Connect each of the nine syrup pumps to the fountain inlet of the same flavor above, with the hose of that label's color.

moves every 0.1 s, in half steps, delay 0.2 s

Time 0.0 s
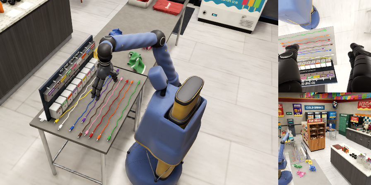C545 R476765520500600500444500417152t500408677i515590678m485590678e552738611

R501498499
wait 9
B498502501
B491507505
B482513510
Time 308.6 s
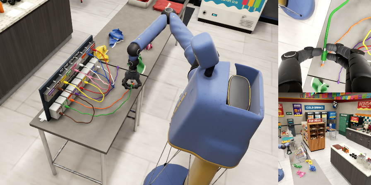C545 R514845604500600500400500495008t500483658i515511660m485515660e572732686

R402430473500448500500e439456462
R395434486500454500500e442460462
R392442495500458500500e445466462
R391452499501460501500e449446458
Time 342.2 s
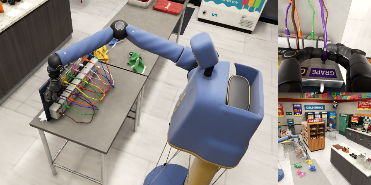C545 R391833556495600501468499405008t500484657i515513659m485516660e493715596

R493498502
R490498502501500501500
R487496505
R486498503
R489498503500500503500
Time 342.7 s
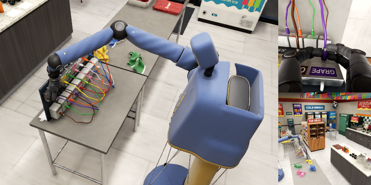C545 R389833557494600502468500405008t500484657i515513659m485516660e493716595

R487496505
R483496506
R480498506501500501500
R480498506
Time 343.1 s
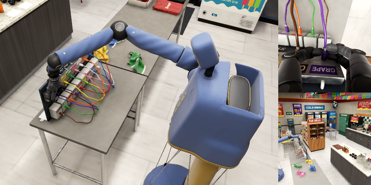C545 R387833557493600502468500405008t500484657i515513659m485516660e492716594

R483498506
R483498506
hold
hold
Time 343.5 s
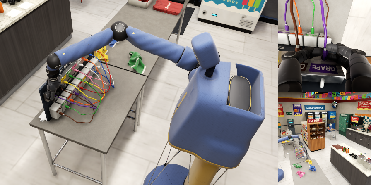C545 R387833557492600503468500405008t500484656i515513659m485516660e492717593

R494498503t500522486i500480488
R504498498t500518489i500484491m500482490
R506498497500500500500t500507496i500495496m500493495
Rt500495501i500507500m500504499
Rt500492502i500510501m500506500
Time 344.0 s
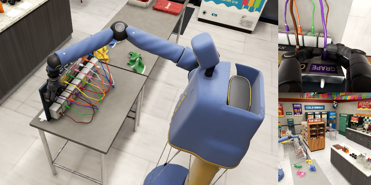C545 R387833557492600503468500405008t500484656i515513659m485516660e493716595

Rt500492503i500510502m500506500
Ri500506501
Rt500499500i500501500m500501500
hold
